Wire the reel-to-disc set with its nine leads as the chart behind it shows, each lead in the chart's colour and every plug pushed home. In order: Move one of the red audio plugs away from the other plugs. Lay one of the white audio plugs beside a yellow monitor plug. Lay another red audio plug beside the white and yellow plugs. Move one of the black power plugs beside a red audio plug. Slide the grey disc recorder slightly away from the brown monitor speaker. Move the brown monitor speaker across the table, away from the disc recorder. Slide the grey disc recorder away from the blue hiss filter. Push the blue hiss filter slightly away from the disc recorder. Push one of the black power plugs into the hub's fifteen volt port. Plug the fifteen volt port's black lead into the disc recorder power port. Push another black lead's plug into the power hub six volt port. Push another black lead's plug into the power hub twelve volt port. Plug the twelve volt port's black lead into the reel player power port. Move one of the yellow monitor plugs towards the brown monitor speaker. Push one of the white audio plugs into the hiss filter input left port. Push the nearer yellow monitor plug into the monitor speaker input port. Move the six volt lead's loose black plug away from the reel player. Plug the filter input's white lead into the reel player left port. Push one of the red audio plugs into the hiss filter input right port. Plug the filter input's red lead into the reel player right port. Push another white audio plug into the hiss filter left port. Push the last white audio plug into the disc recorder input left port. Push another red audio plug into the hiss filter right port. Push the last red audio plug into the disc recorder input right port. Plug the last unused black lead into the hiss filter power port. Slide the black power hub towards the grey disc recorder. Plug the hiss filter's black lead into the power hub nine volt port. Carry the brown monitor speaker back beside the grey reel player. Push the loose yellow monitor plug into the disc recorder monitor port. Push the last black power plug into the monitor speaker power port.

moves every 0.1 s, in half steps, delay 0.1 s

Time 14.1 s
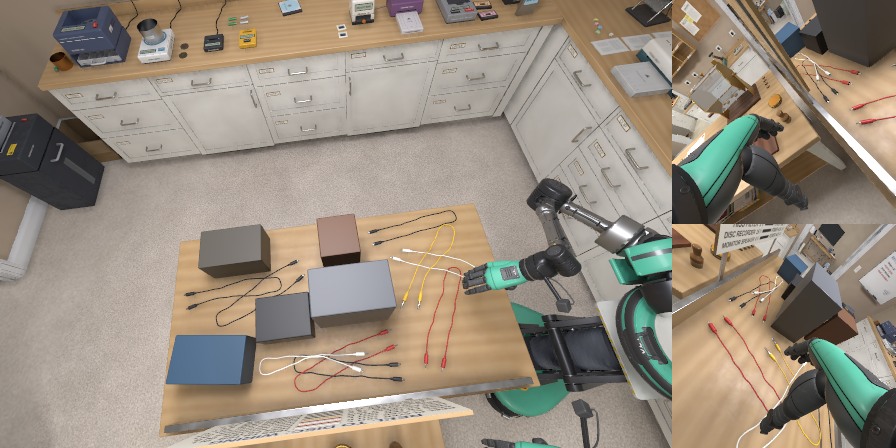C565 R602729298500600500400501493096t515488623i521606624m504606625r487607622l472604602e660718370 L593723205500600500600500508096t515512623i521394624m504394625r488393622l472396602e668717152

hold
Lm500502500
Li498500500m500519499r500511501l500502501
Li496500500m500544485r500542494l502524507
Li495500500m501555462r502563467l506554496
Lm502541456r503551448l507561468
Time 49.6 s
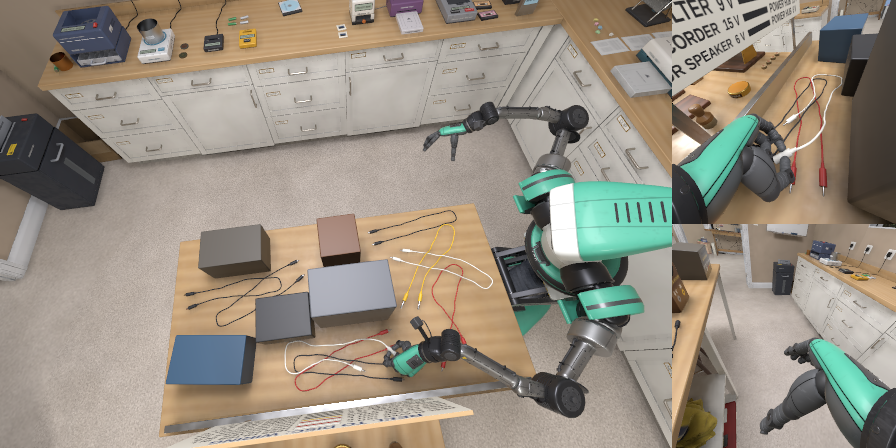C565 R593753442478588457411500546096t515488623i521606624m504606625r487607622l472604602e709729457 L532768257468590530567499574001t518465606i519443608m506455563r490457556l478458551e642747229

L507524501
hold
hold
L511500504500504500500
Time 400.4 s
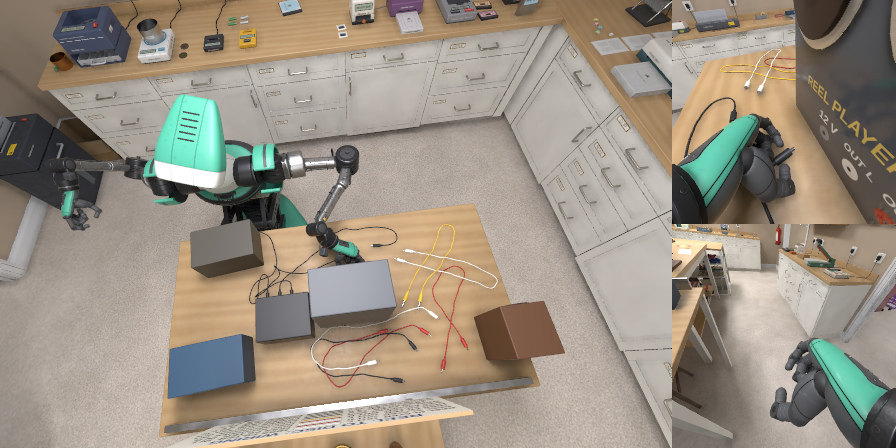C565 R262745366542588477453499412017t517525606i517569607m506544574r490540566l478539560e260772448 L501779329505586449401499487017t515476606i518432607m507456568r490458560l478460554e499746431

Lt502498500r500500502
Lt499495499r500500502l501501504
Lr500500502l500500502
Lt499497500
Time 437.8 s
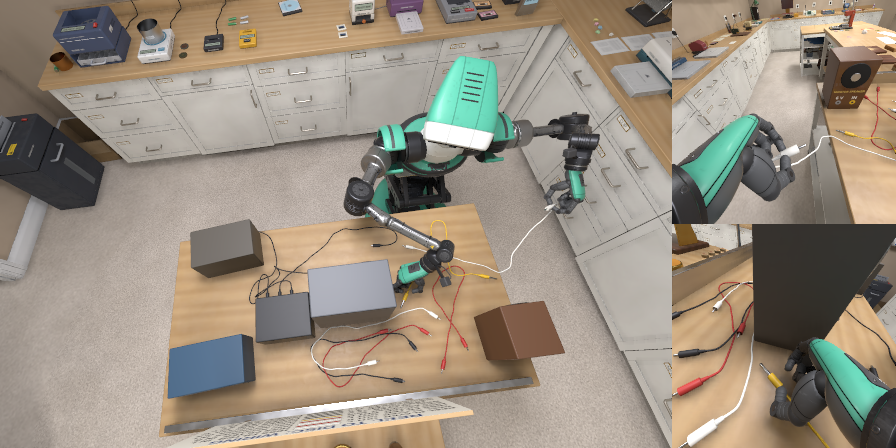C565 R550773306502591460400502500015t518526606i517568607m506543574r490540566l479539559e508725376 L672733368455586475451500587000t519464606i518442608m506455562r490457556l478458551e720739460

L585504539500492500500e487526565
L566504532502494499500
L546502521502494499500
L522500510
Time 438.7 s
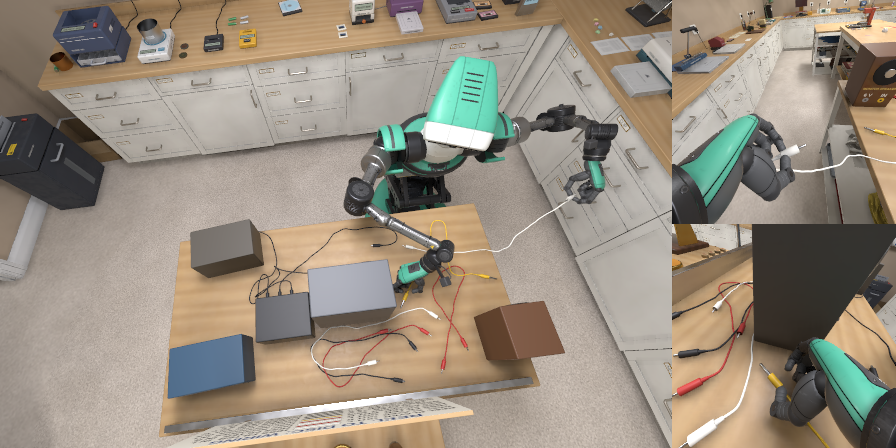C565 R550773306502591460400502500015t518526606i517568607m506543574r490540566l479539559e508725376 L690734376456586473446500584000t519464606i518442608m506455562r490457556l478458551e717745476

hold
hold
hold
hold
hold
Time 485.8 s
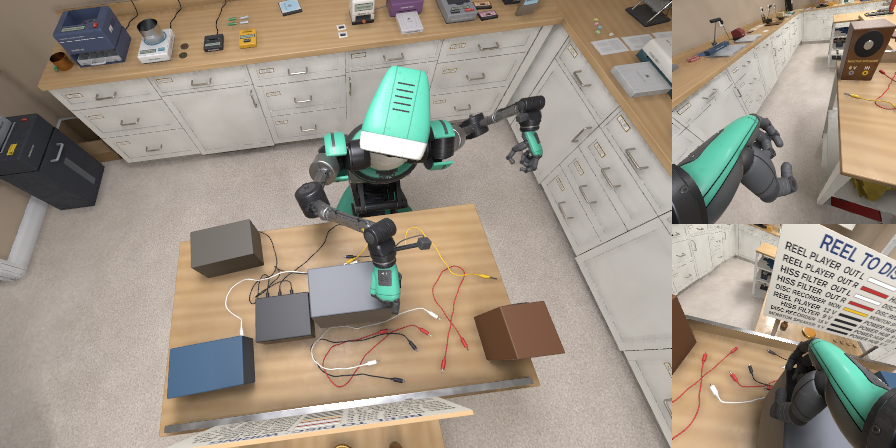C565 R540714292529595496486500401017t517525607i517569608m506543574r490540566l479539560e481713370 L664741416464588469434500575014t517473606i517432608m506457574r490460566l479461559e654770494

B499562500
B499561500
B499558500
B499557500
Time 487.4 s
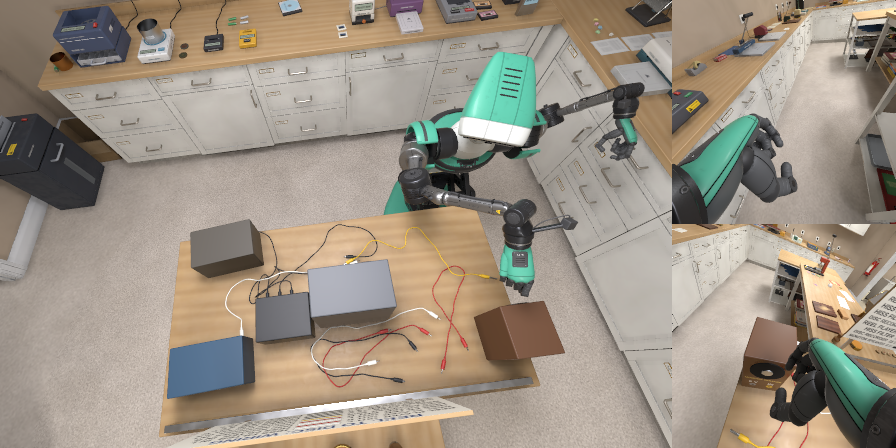C565 R621714303529596496486500401017t517525607i517569608m506543574r490540566l479539560e559713381 L744741427464588469434500575014t517473606i517432608m506457574r490460566l479461559e732770505

B499520500
B499517500
B500514500
B500511500
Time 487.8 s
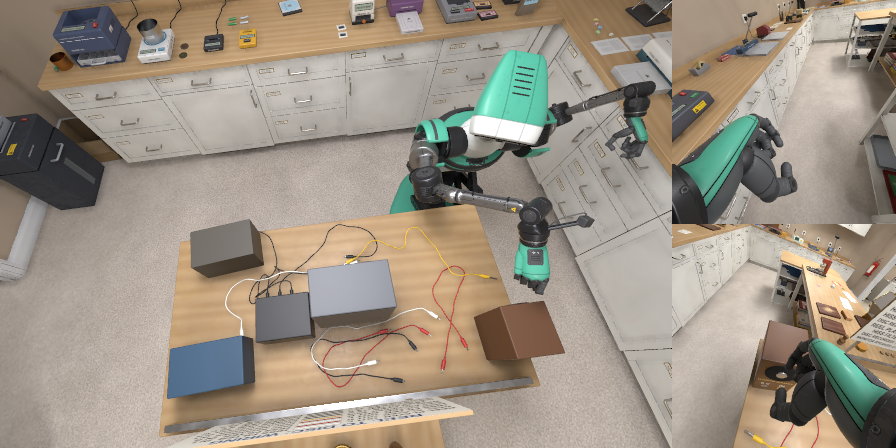C565 R628714304529596496486500401017t517525607i517569608m506543574r490540566l479539560e565713381 L752742428464588469434500575014t517473606i517432608m506457574r490460566l479461559e738770506

B500507500
hold
hold
hold
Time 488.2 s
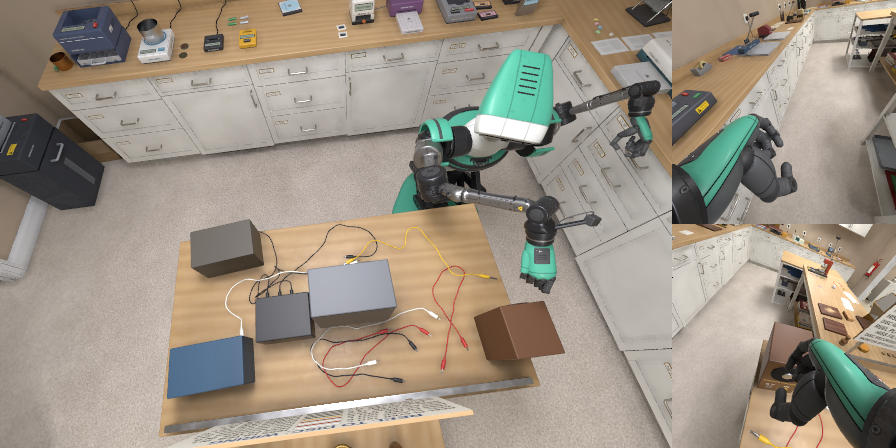C565 R632714304529596496486500401017t517525607i517569608m506543574r490540566l479539560e568713382 L755742428464588469434500575014t517473606i517432608m506457574r490460566l479461559e742770506

hold
hold
R499514512498504496500
R494532522499508492500
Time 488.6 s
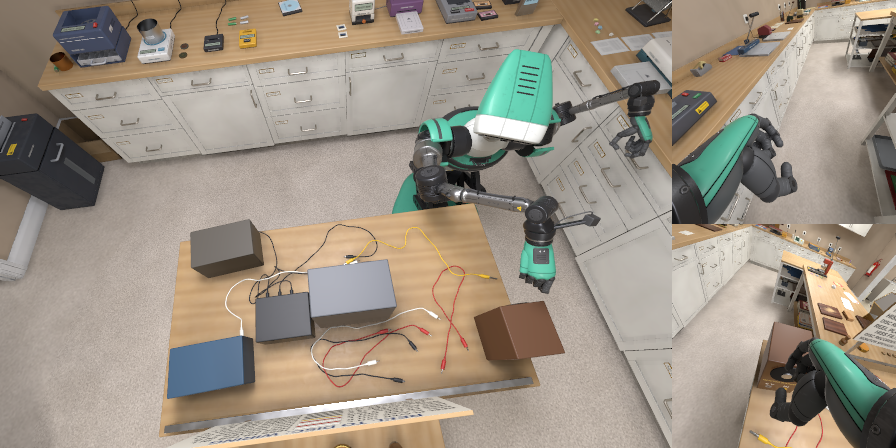C565 R631714304529595496486500401017t517525607i517569608m506543574r490540566l479539560e568713382 L755741428464588469434500575014t517473606i517432608m506457574r490460566l479461559e742770506

R486560532499510487500
R480580539498510486500
R473596538498506486500e411558517
R468600532501504487500
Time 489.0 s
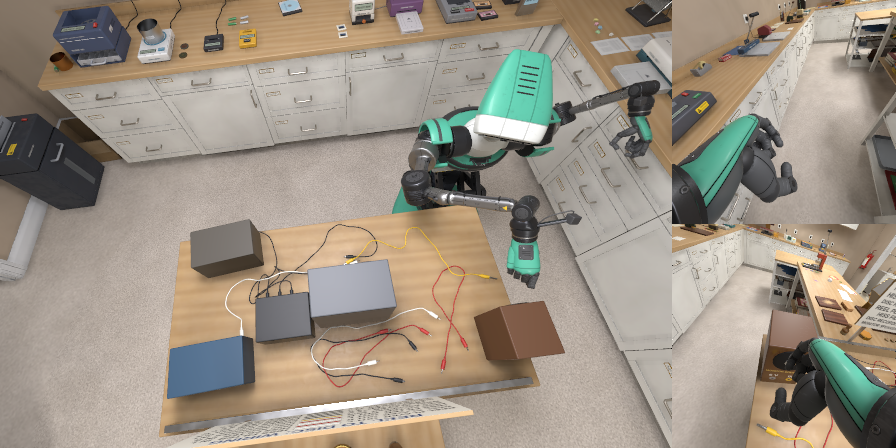C565 R629725310536593492480499402017t517525607i517569608m506543574r490540566l479539560e555722382 L755741428464588469434500575014t517473606i517432608m506457574r490460566l479461559e742770506

R466602528501502488500
R466606528500500491500
R466604528500500491500
R466602528500502491500e437542545
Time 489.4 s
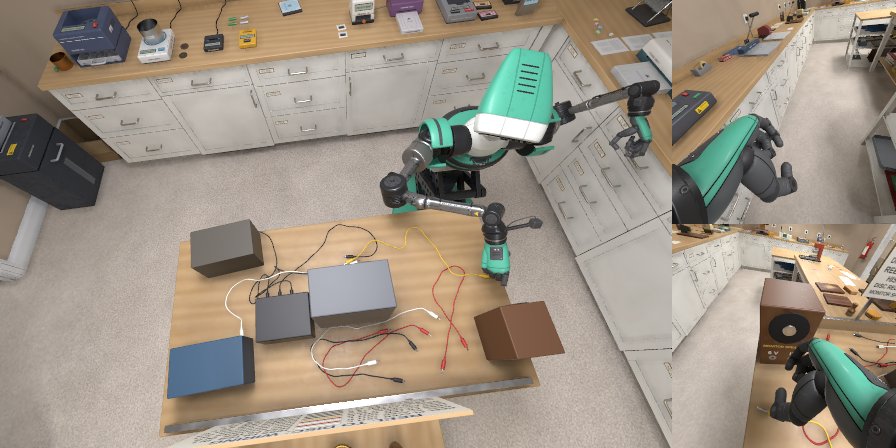C565 R623747317544589490478500402017t517525607i517569608m506543574r490540566l479539560e539734388 L755741428464588469434500575014t517473606i517432608m506457574r490460566l479461559e741770506

R471598524500502491500
R478588520499500492500
R490564513
R500542504
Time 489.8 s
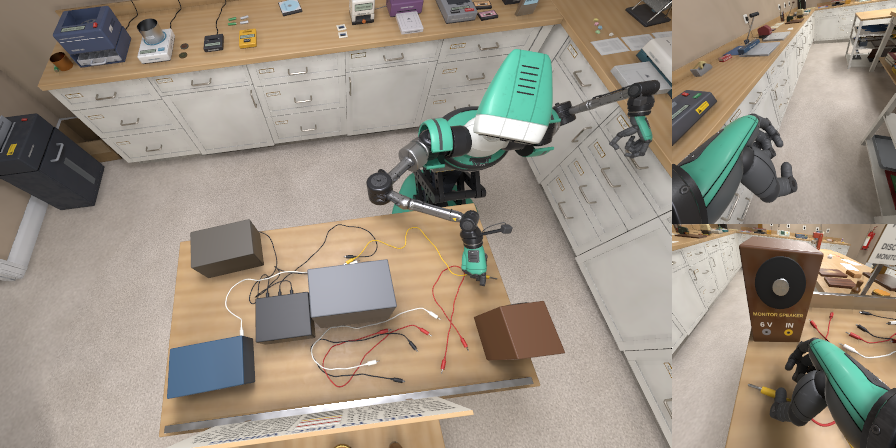C565 R617767322550586490477501403017t517525607i517569608m506543574r490540566l479539560e528743396 L755741428464588469434500575014t517473606i517432608m506457574r490460566l479461559e742770506

R504520500
hold
hold
hold
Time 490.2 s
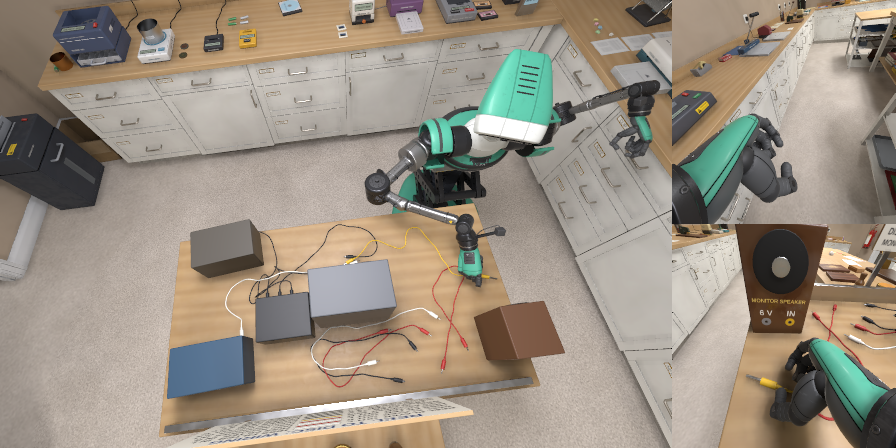C565 R618773323550586490477502403017t517525607i517569608m506543574r490540566l479539560e527745397 L755741428464588469434500575014t517473606i517432608m506457574r490460566l479461559e742770506

R504504500
R511512500
R517522499
R517526499
R515528500
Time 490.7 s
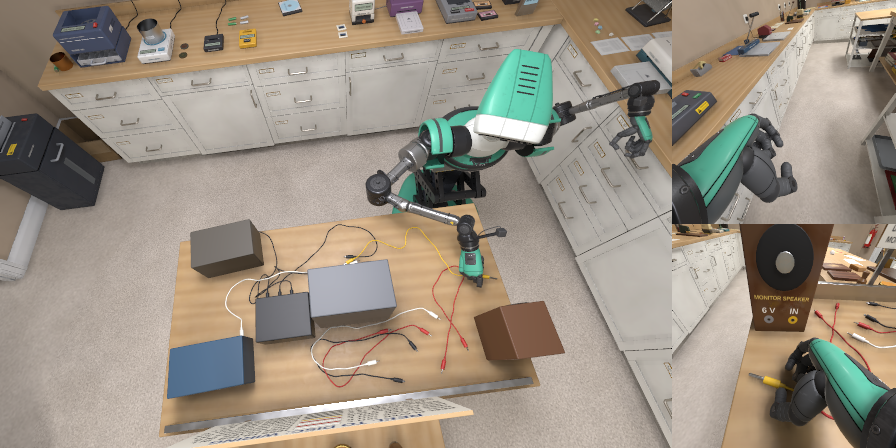C565 R620775323550586490477502403017t517525607i517569608m506543574r490540566l479539560e528746396 L755741428464588469434500575014t517473606i517432608m506457574r490460566l479461559e742770506

R511526500
R506518499
R502510499
R502506499
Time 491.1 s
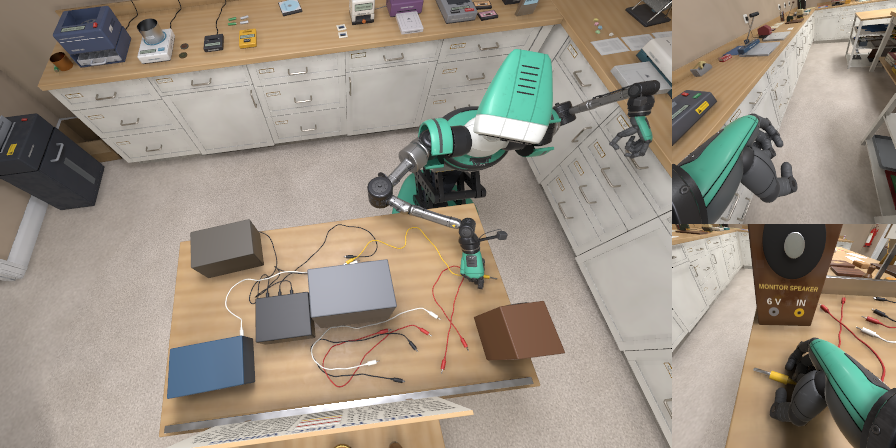C565 R622780322550586490477502403017t517525607i517569608m506543574r490540566l479539560e530748395 L755741428464588469434500575014t517473606i517432608m506457574r490460566l479461559e742770506

hold
R500504500
hold
Rt500502500i500497500
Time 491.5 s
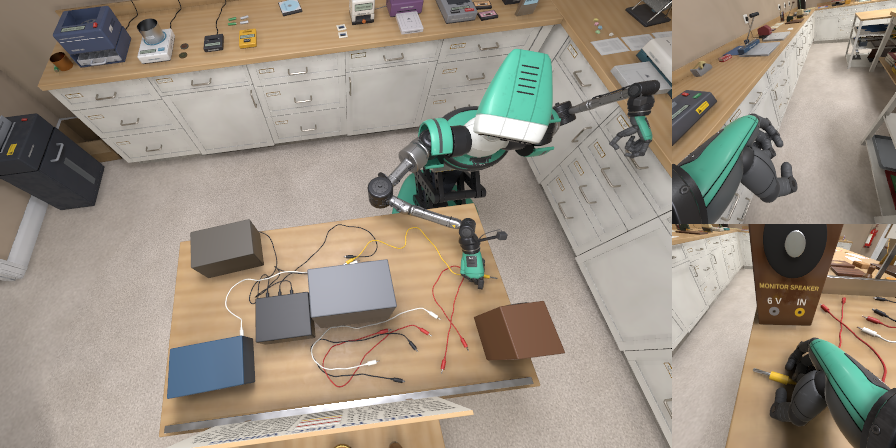C565 R622781322550586490477501403017t517525606i517569608m506543574r490540566l479539560e530748395 L755741428464588469434500575014t517473606i517432608m506457574r490460566l479461559e741770506

R500500500t501504500i501495500
R500498500
Rt501503500i501495500
R500498500t500502500i500495500
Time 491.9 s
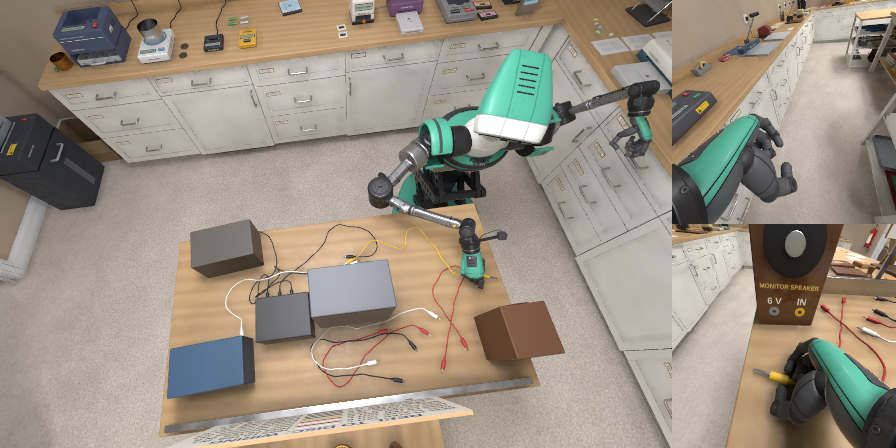C565 R622780322550586490477502403012t518528606i518565608m506543574r490540566l479539560e530748395 L755741428464588469434500575014t517473606i517432608m506457574r490460566l479461559e741770506

Rt500502500i500495500
Rt499503500i500495500
Rt500503500i501495500
R500498500t500504500i501495500
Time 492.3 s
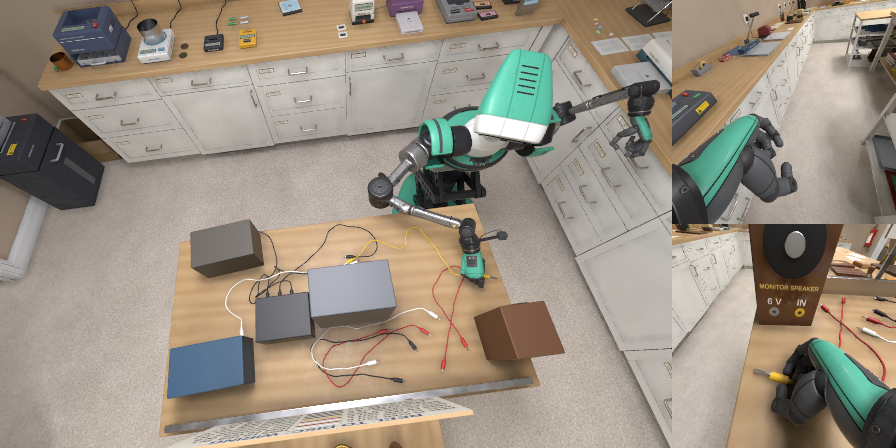C565 R622780322550586490477502403006t518531607i518560608m506543574r490540566l479539560e530748395 L755741428464588469434500575014t517473606i517432608m506457574r490460566l479461559e742770506

R500494500t500504500i501495500
R501488502t501503498i501495497
R503478503499498498500t502514492i503486491m500500498r500500497l500500498
R508466508t503523485i504479483m500500497l501500497
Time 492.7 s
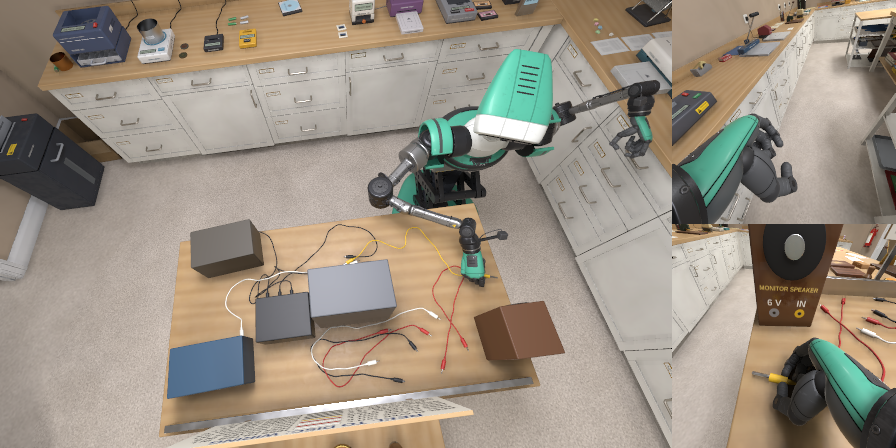C565 R622779322550586490477502403002t518533607i519556608m506543574r490540566l479539560e530747395 L755741428464588469434500575014t517473606i517432608m506457574r490460566l479461559e742770506

R520452520500494496500t503525483i505477482m500500497r500500497e501480497
R536444532499488492500t503522486i505479485m500500497r500500497l501501497e503478497
R546438541498484490500t502518490i504482488m500500497r500500497
R552434545498484490500t501513493i503486491m500500497r500500497l500500498
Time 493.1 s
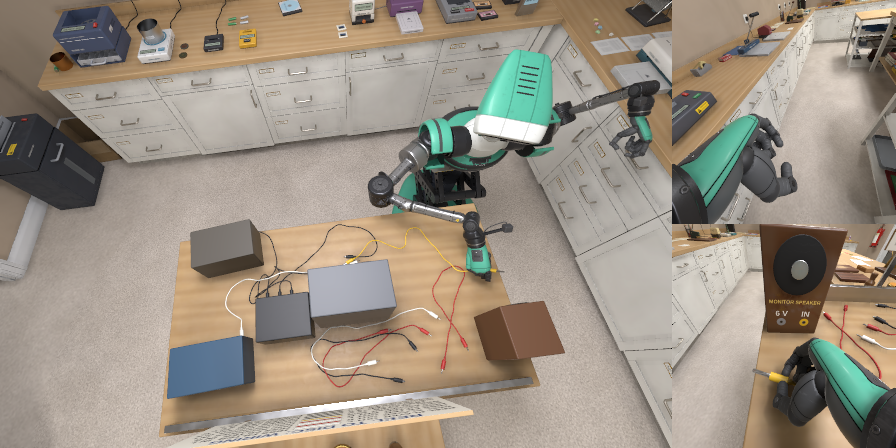C565 R626770326553584492482502402000t518534607i519556609m506543571r490540562l479539556e530744394 L755741428464588469434500575014t517473606i517432608m506457574r490460566l479461559e742770506

R554434548500484489500t501512493i503487491m500500497r500500497l500500498
R557436549499484487500m500500497l500500498
R559440550499484487500m500500497r500501497l500501498
R561444554500486489500e522480481
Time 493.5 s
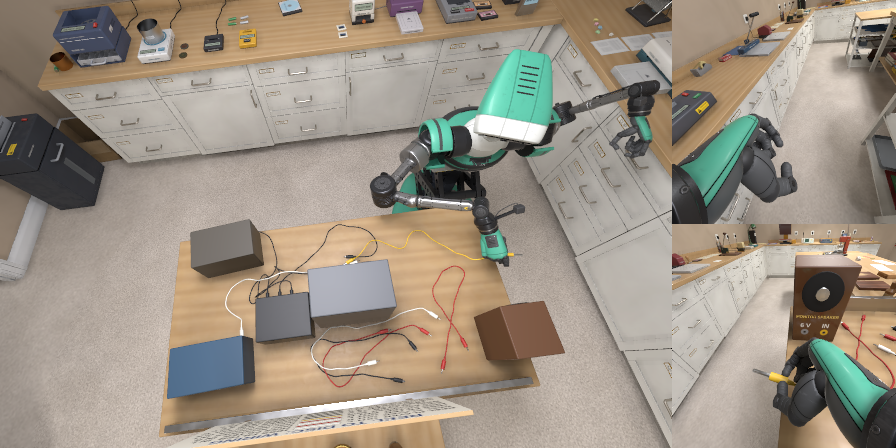C565 R638757336561580497493501400001t518534607i518556609m506544567r490540559l479540553e533741392 L755741428464588469434500575014t517473606i517432608m506457574r490460566l479461559e742770506

R562446556500488489500m500501497l500501498e529474481
R562446556500490489500r499501499
R562446556501490488500l500501499
R563450555501490488500t501513493i503486491r500501499
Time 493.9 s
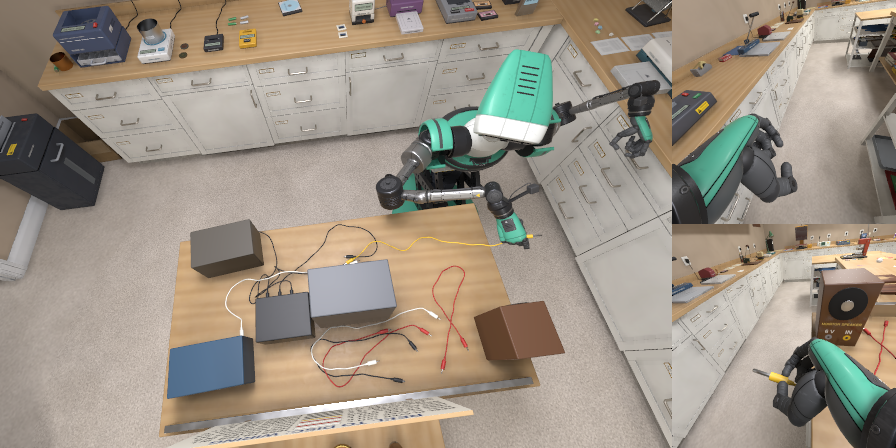C565 R651745348567575502502501400001t518534607i518556609m506544563r490541557l478541551e539737388 L755741428464588469434500575014t517473606i517432608m506457574r490460566l479461559e742770506

R563448555501488488500m500501500r500502499
R563448555502488490500t501515492i503485490
R562448556501490488500t502517490i504483488e547470482
R564448557500490489500t501515492i503485490e547468484
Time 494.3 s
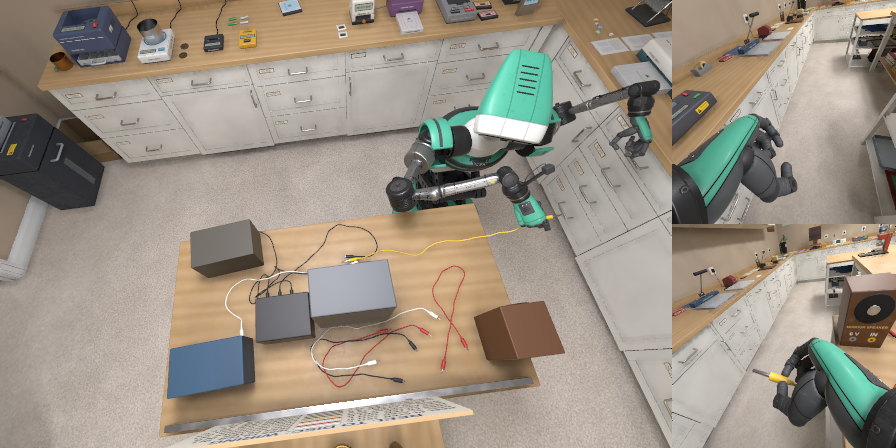C565 R664734359571569509510502401002t518534607i519556609m506545563r490543556l478542551e548733383 L755741428464588469434500575014t517473606i517432608m506457574r490460566l479461559e742770506

R565450554500490489500t502517490i504483488e555468485
R568450551502492490500i504483488
R572454549503492492500
R575454546501494493500m500500499
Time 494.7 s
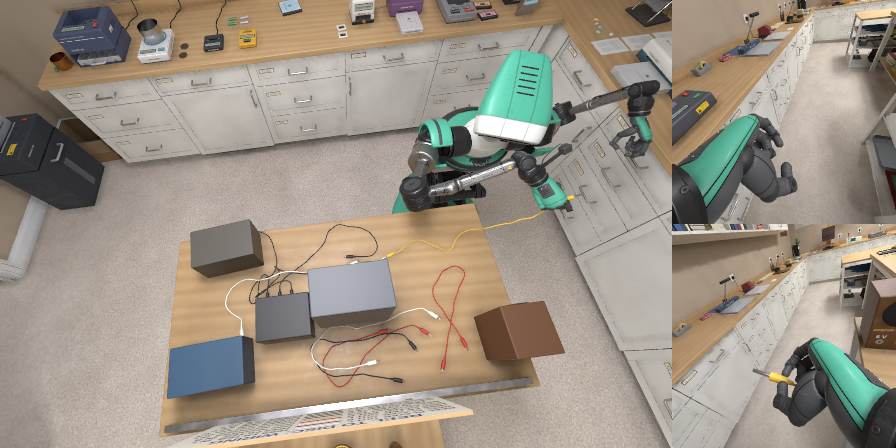C565 R678724371575564514516502401002t518534607i518556609m506545563r490543556l478542551e559726379 L755741428464588469434500575014t517473606i517432608m506457574r490460566l479461559e742770506

R575456546501496493500
R575456546501496493500t502520488i505481486e571464504
R574456544501494493500t502522486i505479483e571464508
R570458541499494494500t502521486i505479484e567466512
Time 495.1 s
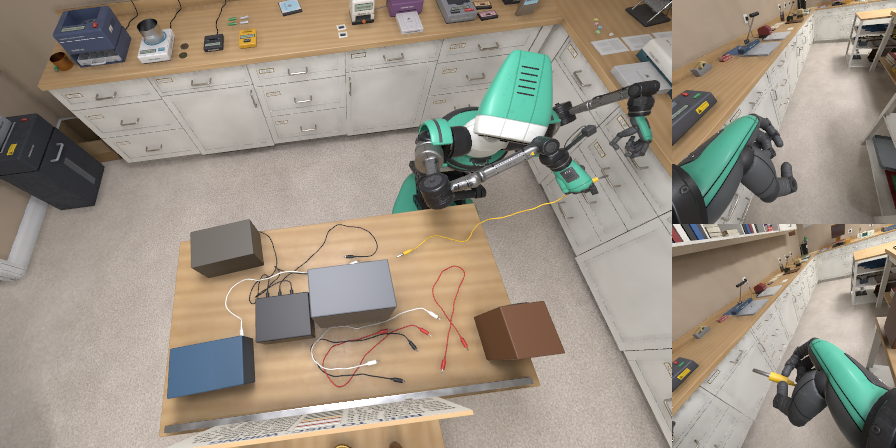C565 R694714381578561517520502402002t518534607i518556609m506545562r490543556l478542551e575719379 L755741428464588469434500575014t517473606i517432608m506457574r490460566l479461559e742770506

R555470531499496494500t502522486i505479483
R537478521t503524484i506477481m500500501
R516488511501500497500
R504494505t502519488i505481486m500500499r500500499l500501499
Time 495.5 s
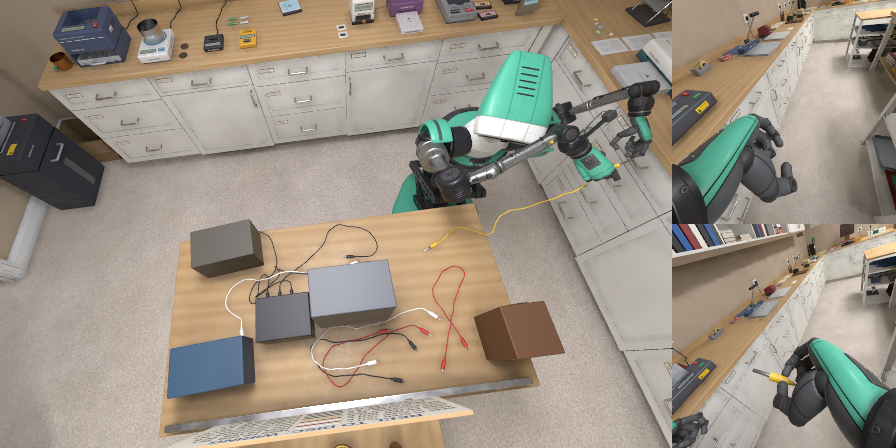C565 R706707388579558520523502403002t518534607i518556609m506545562r490543556l478542551e587713381 L755741428464588469434500575014t517473606i517432608m506457574r490460566l479461559e742770506

Rt501515491i503484489r500501498
Rt501512493i503487491r500501499
hold
Rm500500501r500500501
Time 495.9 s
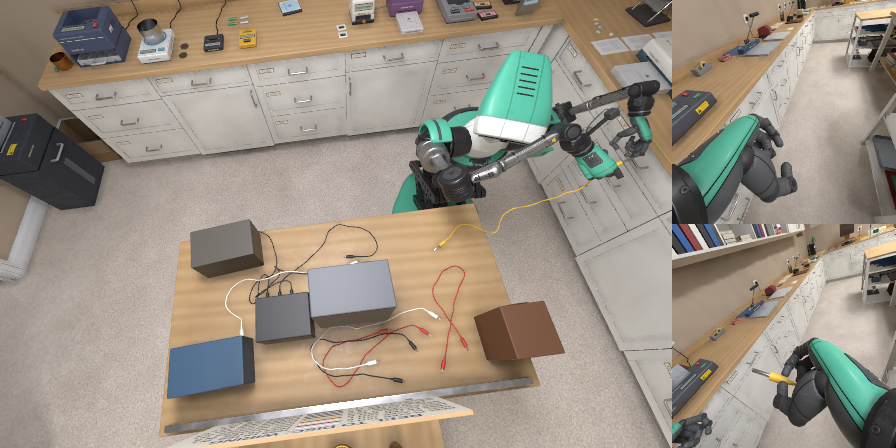C565 R707707388579557520523502403002t518534607i519556609m506545561r490544555l478543550e587713381 L755741428464588469434500575014t517473606i517432608m506457574r490460566l479461559e742770505

hold
hold
hold
R491504489501504502500
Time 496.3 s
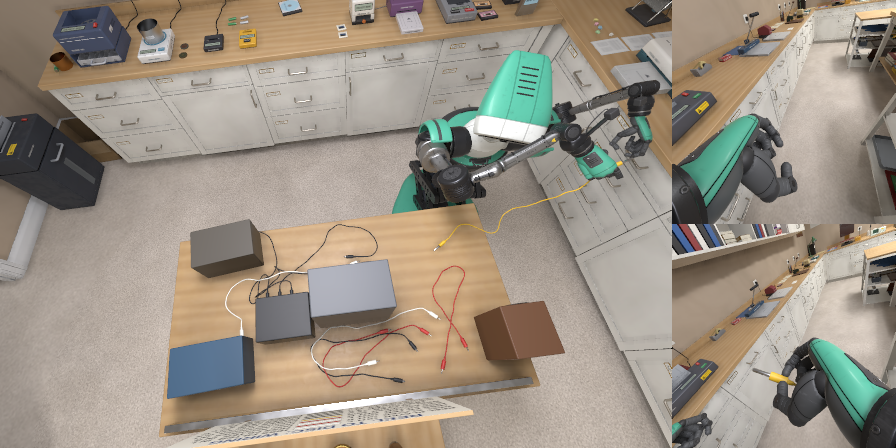C565 R707707388579557520523502403002t518534607i518556609m506545562r490544555l478543550e587713381 L755741428464588469434500575014t517473606i517432608m506457574r490460566l479461559e742770506

R480510474502510504500
R467518454502516505500
R456526439502522510500
R449528428505524511500
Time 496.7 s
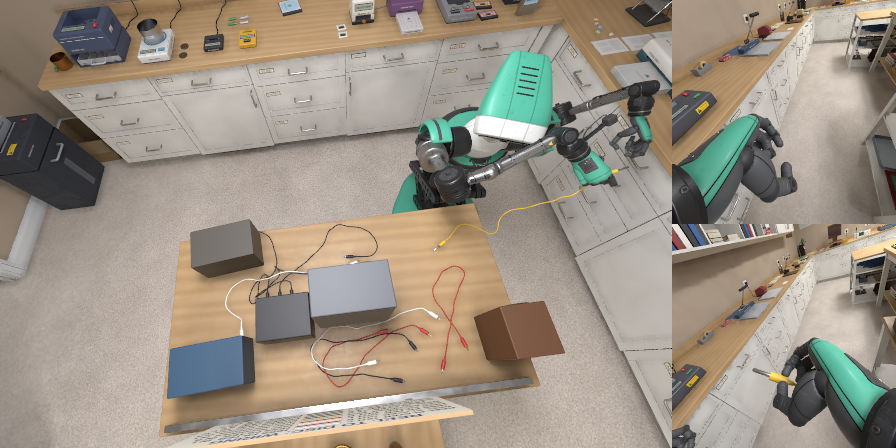C565 R702710381579560514515503401002t518534607i518556609m506545562r490544555l478543550e584714380 L755741428464588469434500575014t517473606i517432608m506457574r490460566l479461559e742770506

R448528427505526511500t501513493i503486491r500499500l501499501e465500500
R448530427505526511500
R449528428505526511500i503486490
R448532427507526510500i503486491
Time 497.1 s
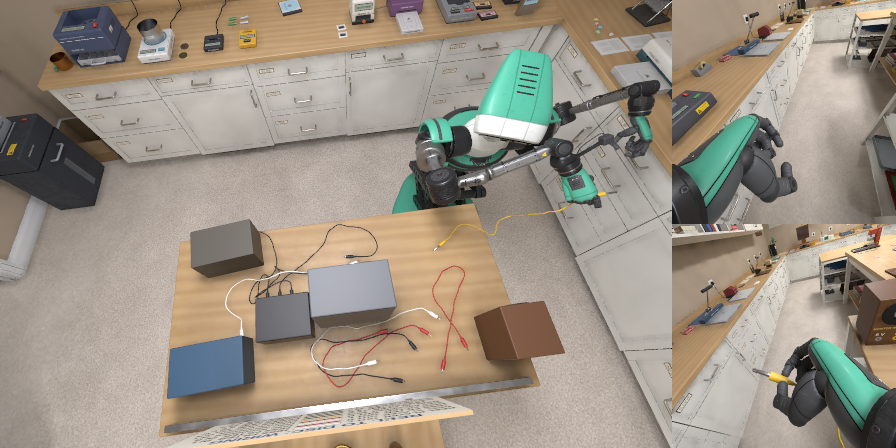C565 R691716365576565502496507400002t518534607i519556609m506545562r490543556l478542551e577714380 L755741428464588469434500575014t517473606i517432608m506457574r490460566l479461559e742770506

R448530427507526510500i503486490
R448536431507528510500t501512493i503487491
R446540436507530510500e481502502
R445544443508534509500t501513493i503486490
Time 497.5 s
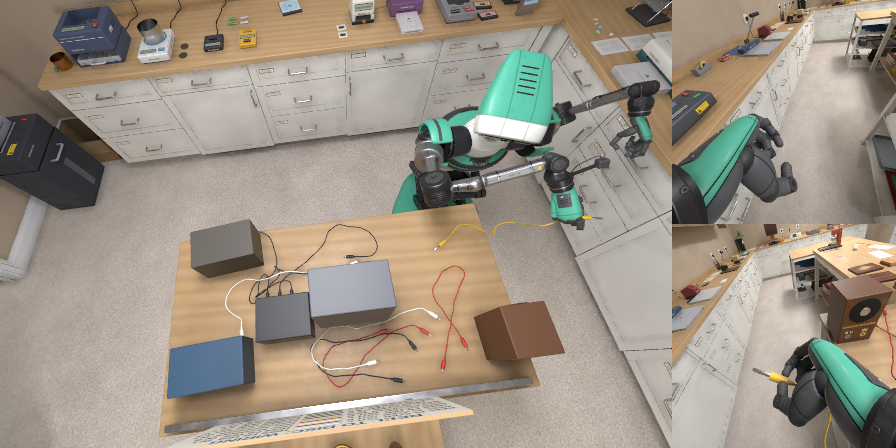C565 R680724349570571491476511404002t518534607i518556609m506545562r490543556l478542551e573717379 L755741428464588469434500575014t517473606i517432608m506457574r490460566l479461559e742770506

R444548446508536509500t501512494i503487491
R444552446510536507500t501514492i503485489
R443552444510536507500t502517490i504483487
R444550446510534507500t501513493i503486491
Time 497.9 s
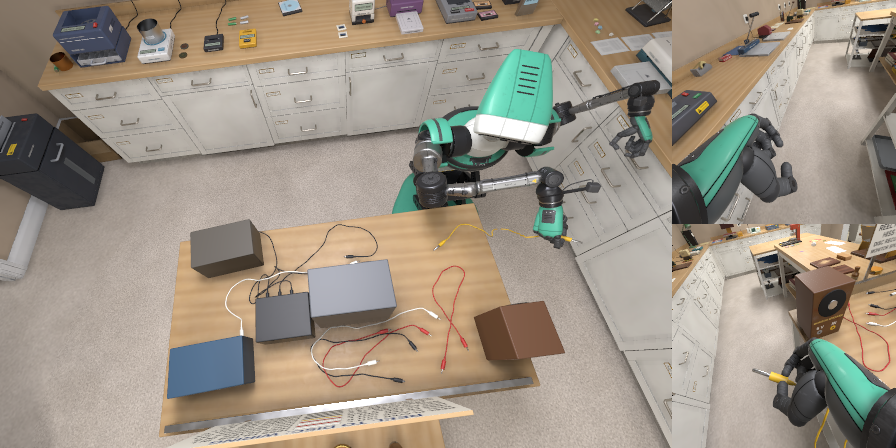C565 R666735336561576478449516415002t518534607i519556609m506545562r490543556l478542551e569720379 L755741428464588469434500575014t517473606i517432608m506457574r490460566l479461559e742770506

R444552448510534509500i503486490e495508498
R444550446511536506500t501512494i503487492e495510498
R442550447511536504500e497510497
R438550453511534504500i503487491
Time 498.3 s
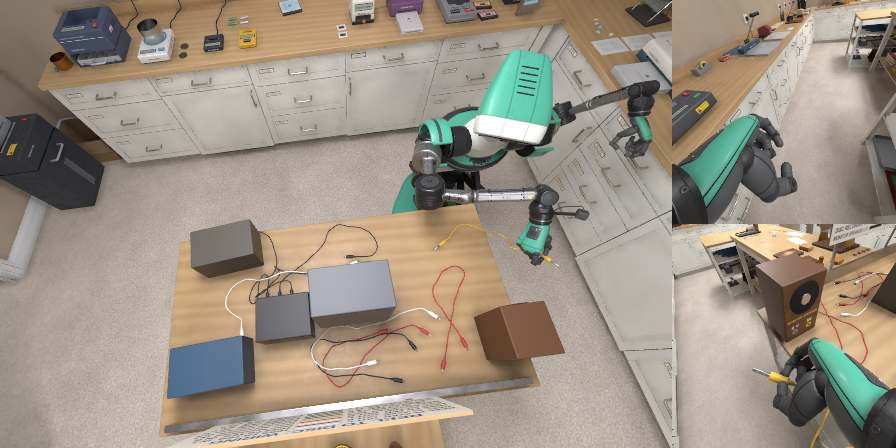C565 R655745325553580470431519430002t518534607i518556609m506545562r490543556l478542551e568721379 L755741428464588469434500575014t517473606i517432608m506457574r490460566l479461559e742770506

R433550462510534502500
R429548472509534500500
R424548481508534499500
R419546485508534499500
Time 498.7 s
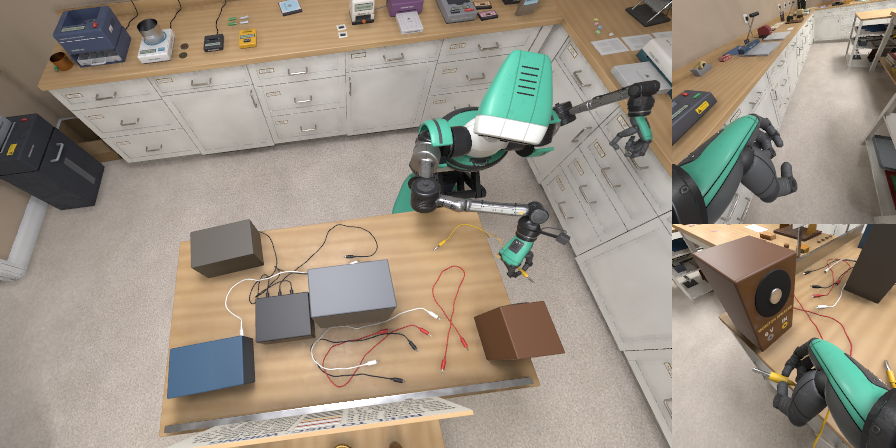C565 R639757317543583463415523453002t518534607i518556609m506545562r490543556l478542551e563727378 L755741428464588469434500575014t517473606i517432608m506457574r490460566l479461559e742770506

R417546486508534499500e464518507
R420546487509534496500e465516509
R422546486507532497500e468520507
R430542480507528497500e473518508
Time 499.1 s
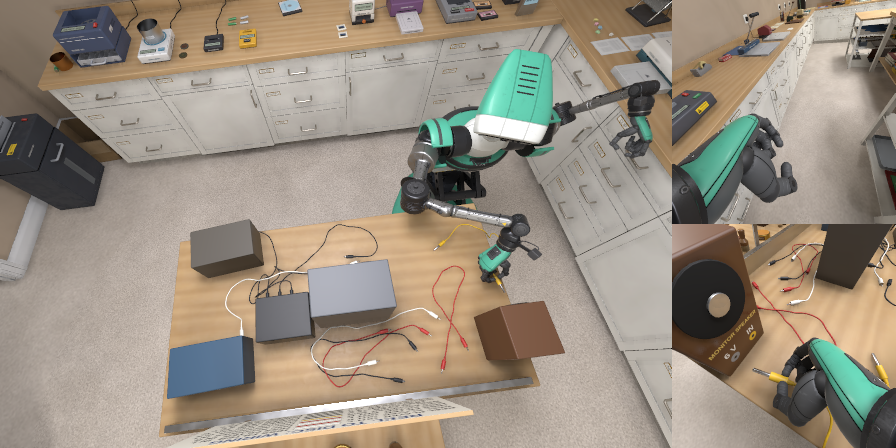C565 R624765315536584459408527473002t518534607i518556609m506545562r490543556l478542551e557730379 L755741428464588469434500575014t517473606i517432608m506457574r490460566l479461559e742770506

R446536476505524498500
R468522477503514497500
R487512480502506499500
R497502488500502500500
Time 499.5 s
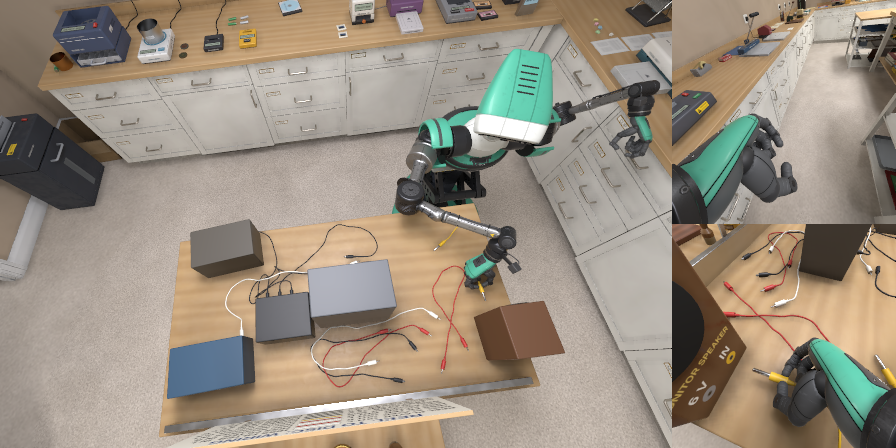C565 R614772310532584457405530487002t518534607i518556609m506545562r490543556l478542551e553733380 L755741428464588469434500575014t517473606i517432608m506457574r490460566l479461559e741770506

hold
hold
R500498500
hold
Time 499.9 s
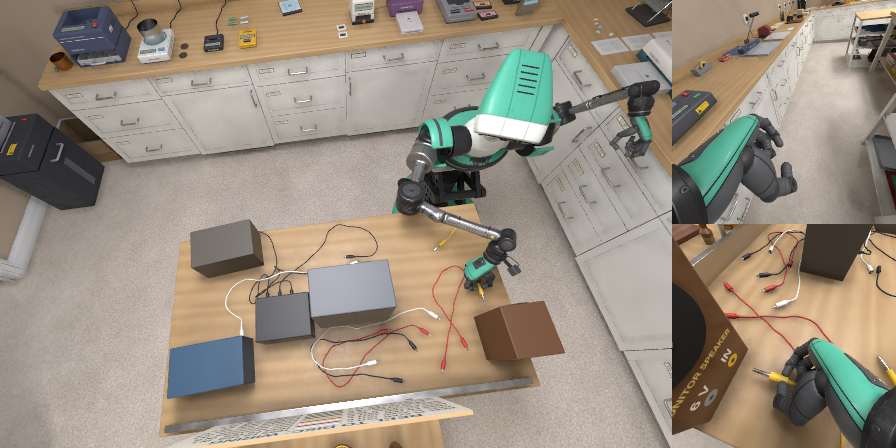C565 R613772309532585457405529488002t518534607i518556609m506545562r490543556l478542551e554734380 L755741428464588469434500575014t517473606i517432608m506457574r490460566l479461559e741770506

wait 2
L490498487498500501500
L476494469498502501500
L458490444496504500500
L446488426492504501500e530480474
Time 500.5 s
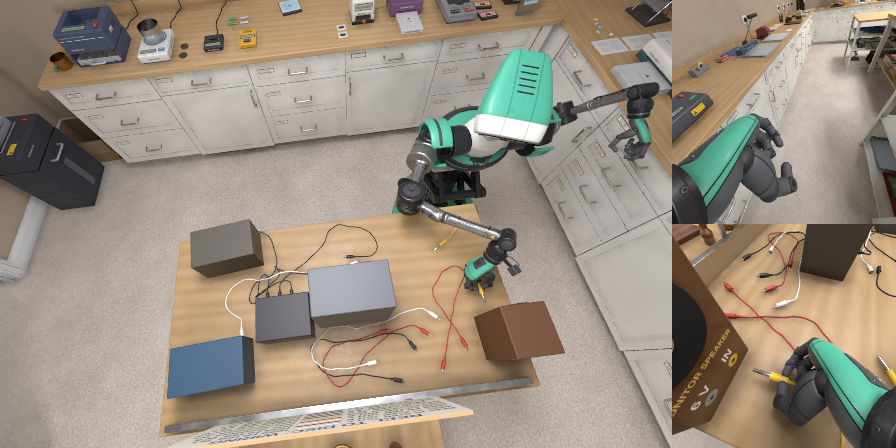C565 R614772309532584457405529488002t518534607i518556609m506545562r490543556l478542551e554734380 L752741424464588468435500576014t517473606i517432608m506457574r490460566l479461559e742769505

L437488416490504502500e535474465
L434486413490504502500e539464459
L434484413491504500500e541458460
L434486413490504502500e540454452
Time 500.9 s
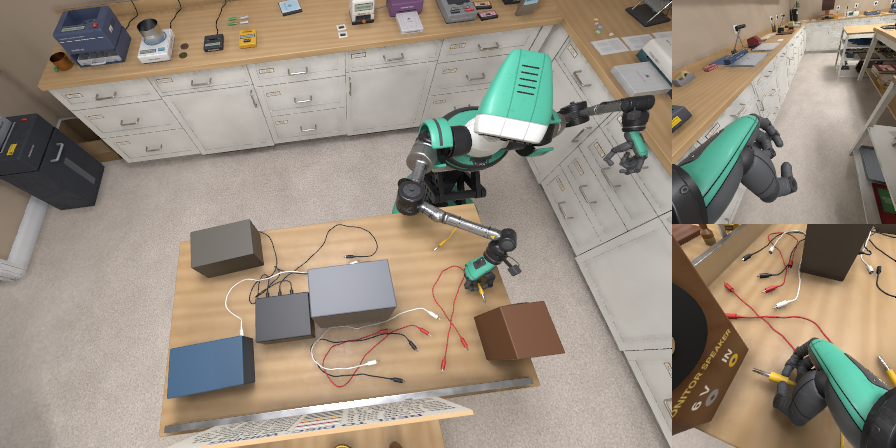C565 R614772309532584457405529488002t518534607i518556609m506545562r490543556l478542551e554734380 L737737403462585464437505578014t517473606i517432608m506457574r490460566l479461559e752761497

L435486413490504502500e540454441
L435484413490504502500
L435484413490504502500
L434486413490504502500
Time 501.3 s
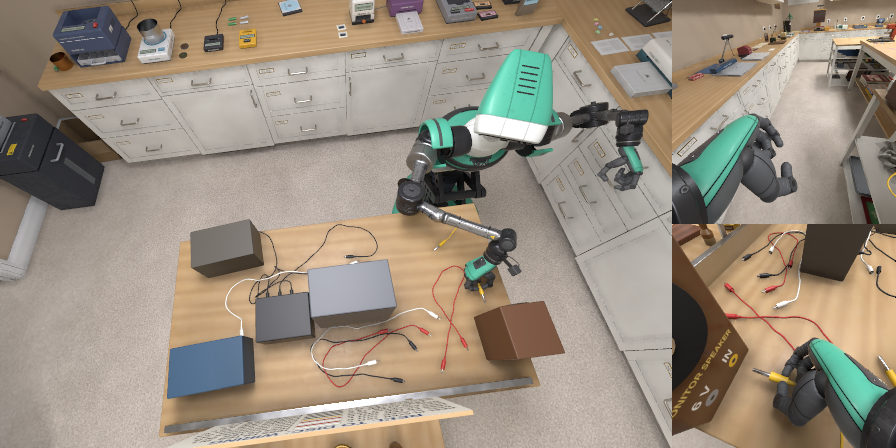C565 R614772309532584457405529488002t518534607i518556609m506545562r490543556l478542551e554733380 L725735387460583461439508579014t517473606i517432608m506457574r490460566l479461559e758753487

L435484411490504502500
L435484411490504502500
L435484413490504502500
L435484413488504503500
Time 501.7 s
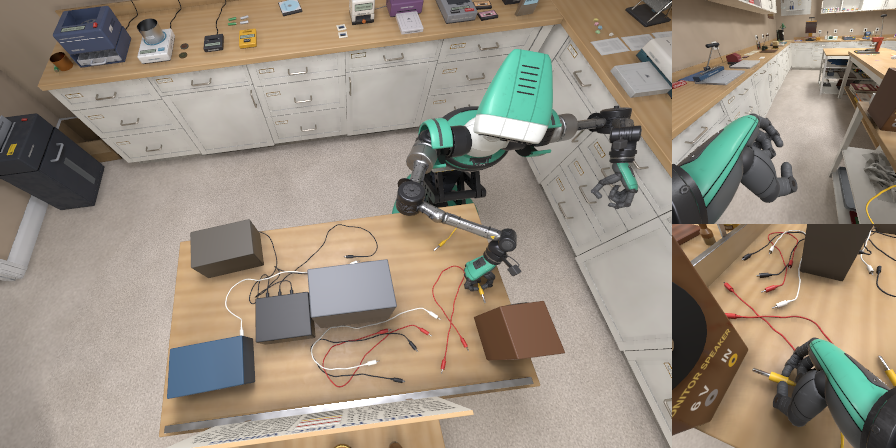C565 R614772309532584457405529488002t518534607i518556609m506545562r490543556l478542551e554734380 L711732368458580458442512581014t517473606i517432608m506457574r490460566l479461559e764742468

L436482410488504503500
L436482410490504502500
L435482411490504502500e475466404
L435484411490504502500e472468412
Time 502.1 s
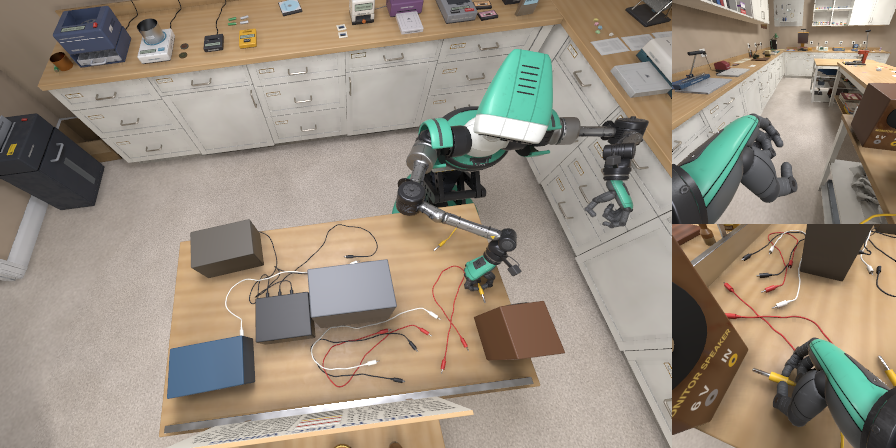C565 R614772309532584457405529488002t518534607i518556609m506545562r490543556l478542551e554734380 L696728347455577454445516582014t517473606i517432608m506457574r490460566l479461559e761732442

L436482410490504502500e464470413
L436482410490504502500
L435484411488506503500
L435484411488506503500
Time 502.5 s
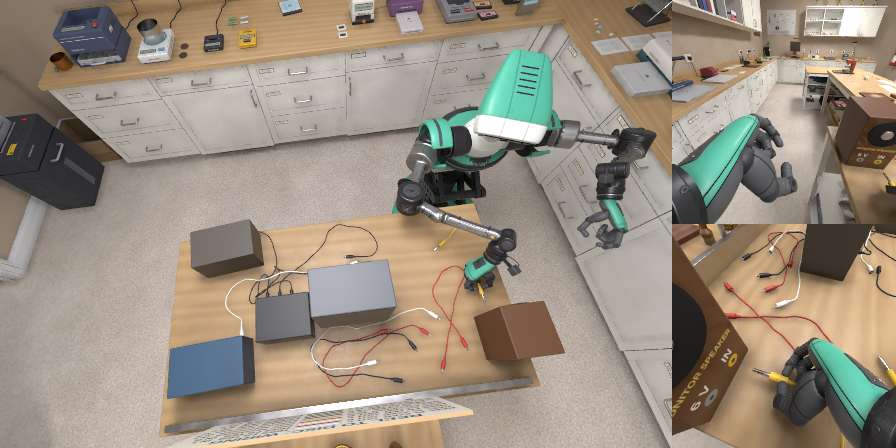C565 R614772309532584457405529488002t518534607i518556609m506545562r490543556l478542551e554734380 L682725328452573452449521583014t517473606i517432608m506457574r490460566l479461559e753727424

L436484410490504502500
L436482410491504504500e438484429
L436482410491504504500e434484435
L436482410490504502500e430486439
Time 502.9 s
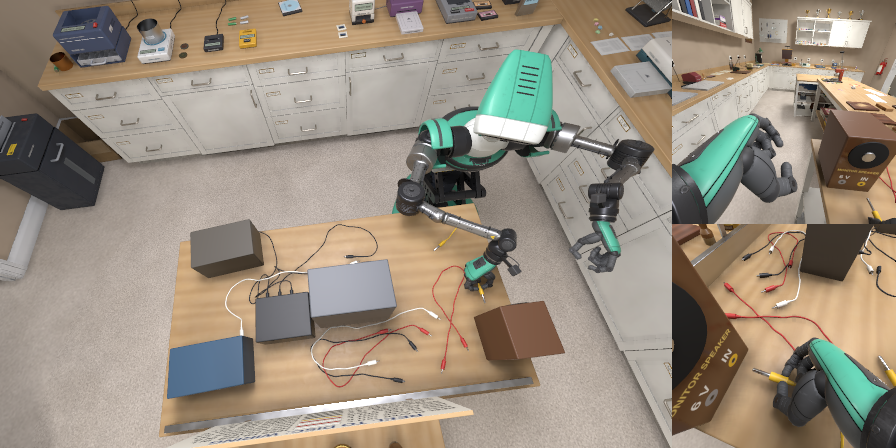C565 R614772309532584457405529488002t518534607i518556609m506545562r490543556l478542551e554734380 L670722311449570450451524584014t517473606i517432608m506457574r490460566l479461559e744725412

L436482410490504502500
L436482410488504503500
L436482410489504505500
L436484408491504504500
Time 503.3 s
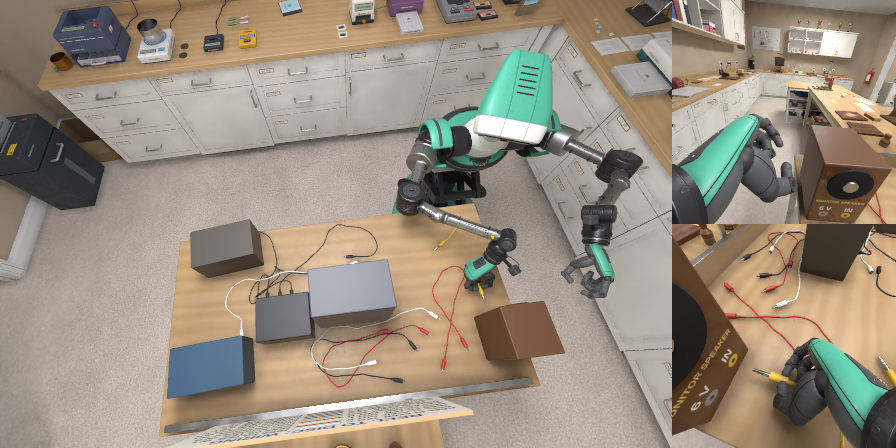C565 R614772309532584457405529488002t518534607i518556609m506545562r490543556l478542551e554734380 L656719293446566448454529584014t517473606i517432608m506457574r490460566l479461559e728723400

L436484408491504504500
L437484412490504502500
L449496424490504502500
L461510441493502503500
